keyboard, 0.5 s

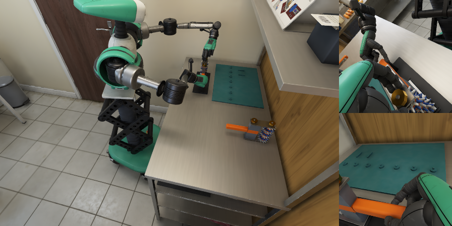R 225 726 1032, 15 69 71, 98 0 -22, 9, tips 16 30 124, 16 64 126, 7 45 63, -10 43 56, -22 42 51. L 266 651 1213, 1 100 -2, 48 1 88, 33, tips 16 -22 124, 24 -70 126, 6 -70 125, -10 -43 57, -22 -41 52. Base. Camera 815, -1 71 70, 100 1 0

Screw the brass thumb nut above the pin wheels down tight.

R> x9 L> q34 j1 z4 thumb -1 1 0 ring 0 2 5 little 1 2 4
